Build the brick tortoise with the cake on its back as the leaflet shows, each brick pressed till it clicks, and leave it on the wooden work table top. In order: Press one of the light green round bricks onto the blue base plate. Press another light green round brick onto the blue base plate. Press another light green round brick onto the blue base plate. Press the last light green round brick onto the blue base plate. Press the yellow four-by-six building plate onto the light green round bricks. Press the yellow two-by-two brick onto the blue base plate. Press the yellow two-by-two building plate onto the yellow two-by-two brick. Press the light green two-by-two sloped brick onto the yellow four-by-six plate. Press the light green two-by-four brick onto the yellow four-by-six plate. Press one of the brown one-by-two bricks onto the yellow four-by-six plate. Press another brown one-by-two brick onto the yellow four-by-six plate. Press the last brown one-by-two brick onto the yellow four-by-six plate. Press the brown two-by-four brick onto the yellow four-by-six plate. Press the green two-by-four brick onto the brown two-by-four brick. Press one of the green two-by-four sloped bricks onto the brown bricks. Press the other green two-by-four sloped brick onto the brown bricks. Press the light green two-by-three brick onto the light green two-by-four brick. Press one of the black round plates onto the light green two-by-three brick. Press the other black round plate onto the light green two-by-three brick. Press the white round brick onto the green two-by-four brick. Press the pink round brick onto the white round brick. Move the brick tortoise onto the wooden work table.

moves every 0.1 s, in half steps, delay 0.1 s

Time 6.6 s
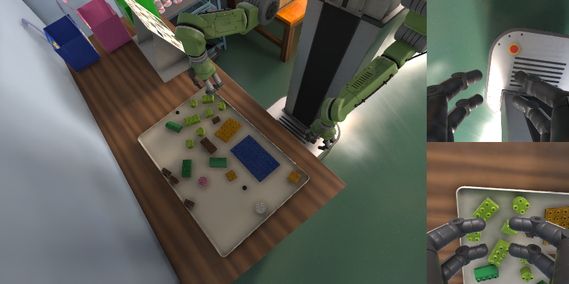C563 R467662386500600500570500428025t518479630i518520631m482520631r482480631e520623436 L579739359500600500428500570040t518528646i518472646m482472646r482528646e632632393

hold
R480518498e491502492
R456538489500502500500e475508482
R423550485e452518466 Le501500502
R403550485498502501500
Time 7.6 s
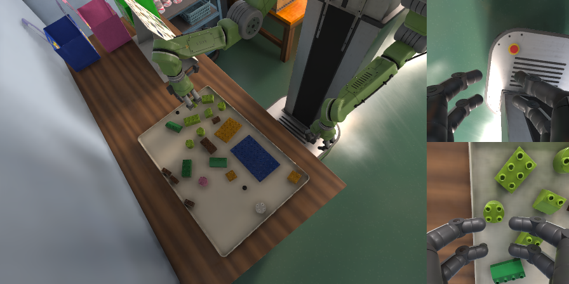C563 R445676383501600500568500426025t518479630i518520631m482520631r482480631e506627427 L578739359500600500428500570040t518528646i518472646m482472646r482528646e632632393

hold
R500502500
R497514503498498501500
R495528504
R495534504
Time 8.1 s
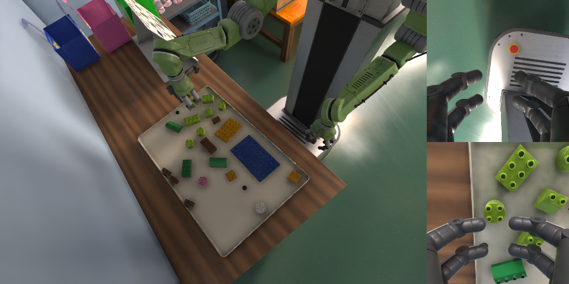C563 R444678383500600500568500427025t518479630i518520631m482520631r482480631e506629427 L579739359500600500428500570040t518528646i518472646m482472646r482528646e632632393

R498530501
R501522502
R501512502t500503500i500497500m500497500r500503500
R500504500t500505500i500495500m500495500r500505500
Ri500499500
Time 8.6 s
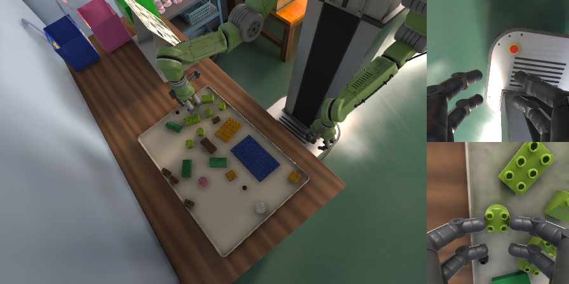C563 R444684383500600499568500427022t518482630i518520631m482518631r482482631e506631428 L579739359500600500428500570040t518528646i518472646m482472646r482528646e632632393

Rt500503501m500495500r500505500
Rt500498500i500500499m500495500r500505500
Rm500495500r500505500
Rt500499500i500496498m500498499r500502499
Rt500503499i500493497m500497497r500503497
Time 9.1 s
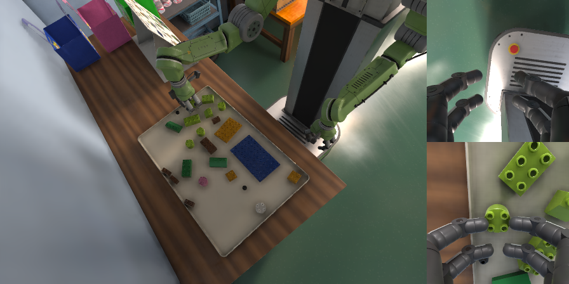C563 R444684383500600500568500427022t518482629i518520631m482512631r482488631e506631428 L579739359500600500428500570040t518528646i518472646m482472646r482528646e632632393

R501500502t500503500
R501494502t500504499i500492497m500496498r500504498
R501484502t500505499i500491497m500496499r500504499
R500470500t500507498i500491497m500496499r500504499
R500460497
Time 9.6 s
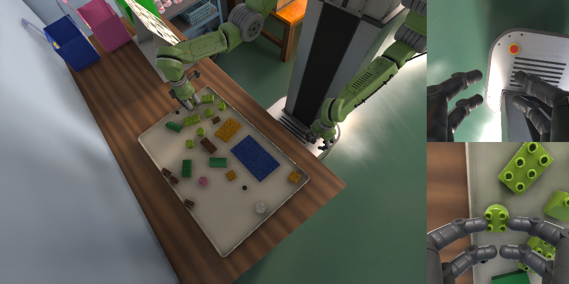C563 R444682383500600499568500427021t518482631i518519631m482508628r482492628e506630428 L578739359500600500428500570040t518528646i518472646m482472646r482528646e632632393

R508464478t500505498i500494498m500501501r500499501
R518476455500502500500i500493497
R530488425
R542494402500504500500
R553498393
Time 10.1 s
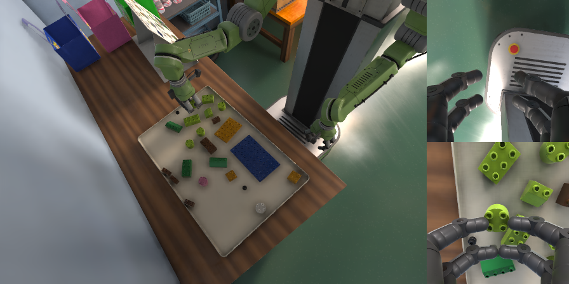C563 R449675372499600500568500426021t518483631i518519632m482508628r482492628e505628421 L579739359500600500428500570040t518528646i518472646m482472646r482528646e632632393

R558498394500504500500t500505497i500492496m500499499r500501499
R567500398i500491496m500498499r500502499
R573498403499504498500t500506496i500490495m500497498r500503498
R581498409t500507495i500489494m500497498r500503498e515490455
R585498414497504500500t500508495i500488494m500496498r500504498
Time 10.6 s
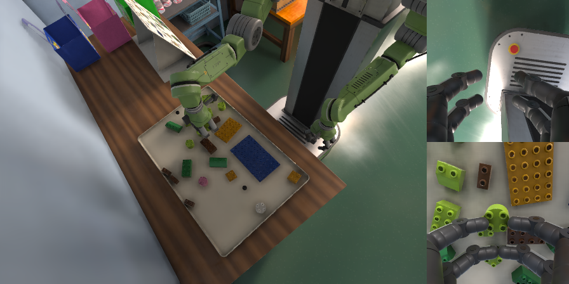C563 R468675342500600501565501424021t518483631i518519631m482507627r482493627e506626407 L579739359500600500429500570040t518528646i518472646m482472646r482528646e632632393

R589498419i500487494m500496498r500504498
R591500425497504500500
R575504443
R552512463
R527518483
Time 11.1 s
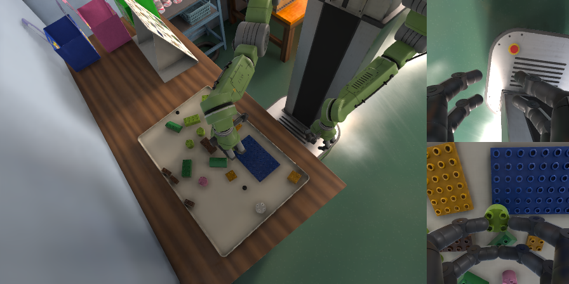C563 R487676326499600501563501422021t518483631i518519632m482506627r482494627e512625398 L579739359500600500429500570040t518528646i518472646m482472646r482528646e632632393

R509520495t500506497i500490496m500499500r500501500
R501514502t500505497i500491496m500501500r500499500
R498504501499500498500t500504498i500493497m500502501r500498501
R500500503
hold
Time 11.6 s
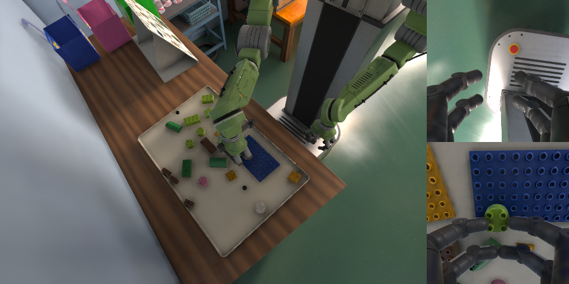C563 R489679324500600500563500422021t518483631i518519632m482508628r482492628e512626397 L579739359500600500428500570040t518528646i518472646m482472646r482528646e632632393

hold
hold
hold
R500498503
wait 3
R498500501501502502500
R499502498503502503500
R499506498
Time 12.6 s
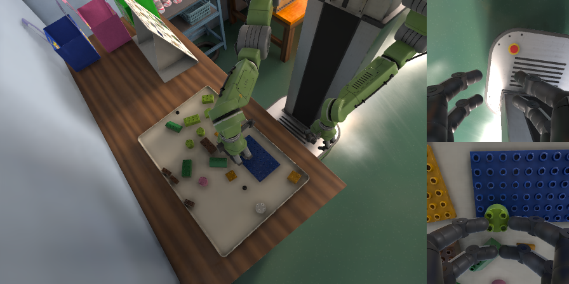C563 R489679324499600501562501422021t518483631i518519632m482508628r482492628e512626397 L579739359500600500428500570040t518528646i518472646m482472646r482528646e632632393

R500508500501500502500
R501506502
R503502503
hold
R498500504
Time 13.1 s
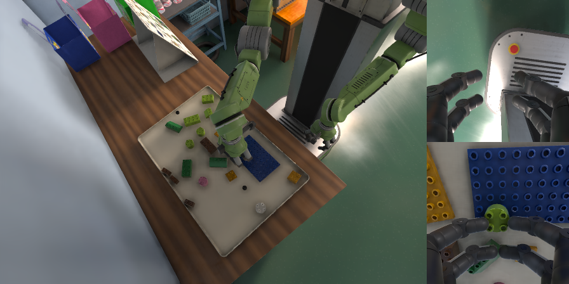C563 R489681324498600502562502422021t518483631i518519632m482508628r482492628e512626397 L579739359500600500428500570040t518528646i518472646m482472646r482528646e632632393

R498502501
R500502500
R500508500t500504497
R501514502t500505497i500492496m500499499r500501499
R501518504t500506497i500490496m500498499r500502499
